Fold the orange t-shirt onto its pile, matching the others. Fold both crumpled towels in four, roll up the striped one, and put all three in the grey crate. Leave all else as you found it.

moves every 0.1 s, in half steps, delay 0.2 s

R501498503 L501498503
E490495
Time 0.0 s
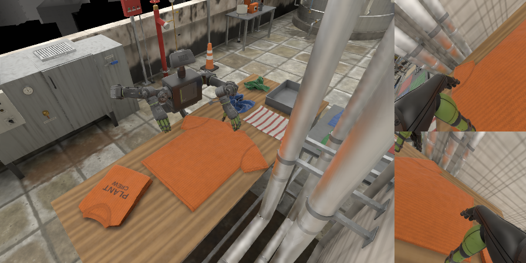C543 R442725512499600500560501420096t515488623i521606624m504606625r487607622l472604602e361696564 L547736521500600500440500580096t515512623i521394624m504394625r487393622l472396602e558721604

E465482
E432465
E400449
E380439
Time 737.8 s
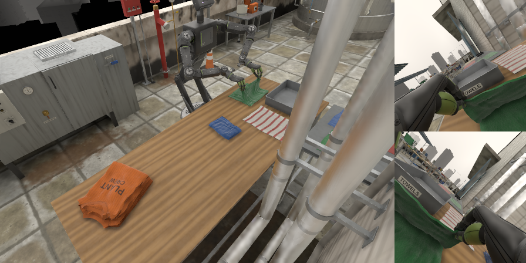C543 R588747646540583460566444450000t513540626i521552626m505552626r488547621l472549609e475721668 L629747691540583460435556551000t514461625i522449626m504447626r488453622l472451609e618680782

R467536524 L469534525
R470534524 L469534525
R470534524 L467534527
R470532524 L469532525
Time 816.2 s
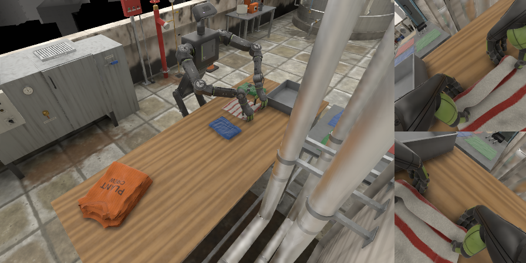C543 R588770584488595528578526443040t515519624i521574625m504574625r488575622l473576610e498707593 L616769614478597505441483579044t515481624i521423625m504422625r488422622l473420609e614690702

L497500503
hold
L497498503500500500500
hold
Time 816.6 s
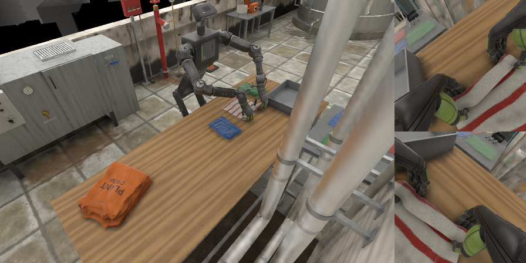C543 R588770584488595528578526443040t515519624i521574625m504574625r488575622l473576610e498707593 L616770614473596510442476578042t515481624i521424625m504424625r488424622l473422610e613691700

R499498501497500497500t500499500i500501500m500501500l500501500 L499498501499500499500t500498500i500501500r500506500l500505500
R496500504493500493500 L499498501494500494500t500493499i500503500m500501500
R493500507492500492500t500502500i500499500m500499500r500494500l500495500 L496500504493500493500t500498500i500501500m500501500e504494504
R493500507493500493500t500508499i500496500m500498500 L494500506494500494500t500490498i500506499m500503499r500502500l500502500
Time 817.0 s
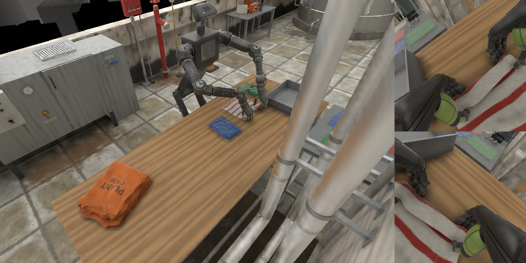C543 R588770584490596526579524443041t515519624i521575625m504575625r488575622l473577610e497708593 L616770614474596509442477578042t515481624i521425625m504424625r488427622l473425610e614691701

R494500506496500496500t500502500i500499500m500500501r500496500 L494498506496500496500t500501500i500501500m500500501l500502500
R494500506496500496500t501511498i500495499m500497499r500498500l500498500 L496498507496500496500t501490499i500506500m500503500r500501500
R494500506494500494500t500500501i500499500m500499500r500498500l500498500 L496500507494500494500t502480495i500511498m500506499r500502500l500502500
R494500506493500493500t501511498i499493499m500496499e487500496 L494500506493500493500t503472491i499515496m500509497r500503500l500502500
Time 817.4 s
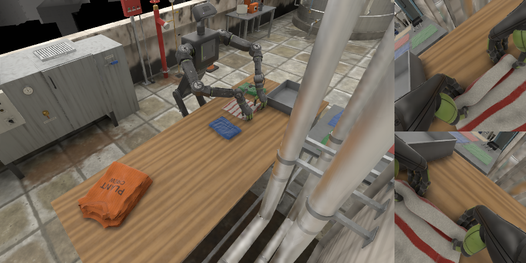C543 R587770585495597522579517442035t515523624i521573625m504574626r488570622l473572610e493710592 L615770614478597505442483579033t515475623i521428625m504426625r488430622l473428610e615690703

R494498506492500492500t502520494i499488498m500493499r500498500l500497500 L494496506490500490500t502478492i499514496m500509498r500505500l500505500
R492494506490500490500t502527490i499484496m500491498r500497500 L493494507490500490500t501489496i500509498m500507499r500505500l500505500
R492496508490500490500t502520492i500487497m500492498r500496500l500496500 L492496508490500490500t501488495i500511497r500504500l500505500
R493496507489500489500t501513495i500490497m500494498r500495500l500496500 L493496507489500489500t500489496i500511498m500504500r500504500l500504500
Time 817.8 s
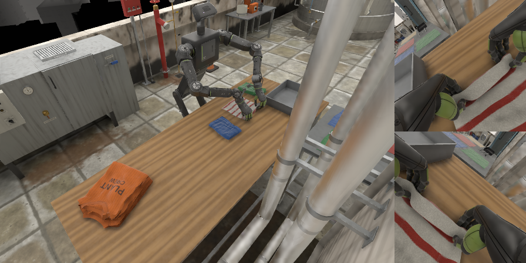C543 R586770586500599516580509441010t517540620i520563624m504567624r488567622l472569610e489710591 L615770615484599499441491580006t517457620i520437624m504435623r488434622l472432610e616690706

R493496507487500487500t501514495i500489497m500494499r500496500l500496500 L493496507487500487500t501487495i500512497m500505499l500503500
R493498507486500486500t501515494i500488497m500494499r500497500l500496500 L493494507486500486500r500503499l500503500
R493498507484500484500t501515493i500486496m501493498r500497500l500497500 L492496508484500484500t501483493i499515495m500507498r500503499l500503500
R492498508483498483500t501516492i499485495m501492497r500497500l500497500 L492496508483500483500t501483492e500520520
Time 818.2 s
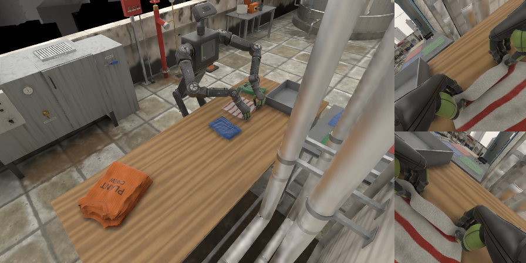C543 R585770587508599508580498441005t517543620i521562624m504564624r488562622l472565610e485712591 L614770616492599492441502580005t517457620i521437625m504437624r488438622l472436610e617692709

R490498510482498482500i499485495m500492498r500497500l500497500 L492496508482500482500t501482492i499516495m501507498r500502500l500502500
R490498510480500480500 L492496508477500480500i500517494m501507497r500502500
R493496510479500479500t501517492m500492497 L492496508476500479500m501508497r500502500l500502500
R493494510479500479500t501518492i500484494m501491497r500498500l500499500 L493494507479500479500t501482491i499518494r500502500
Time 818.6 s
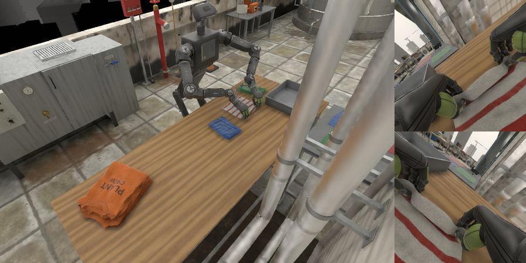C543 R584769588523597494579478443003t517544620i521562625m504563625r488558622l472560610e477718594 L612769617506597478442522579004t518456621i521437625m504438625r488441621l472440610e616699716

R492494508480500480500 L493492504480500480500
R492494508482500482500i499483494e479522518 L494492506482500482500
R492494511482500482500m500490496l500499500e480520517 L493492507482500482500t501482491i499519493m500509497r500501500
R492494511482500482500t501518492r500499500e479524521 L493492507482500482500
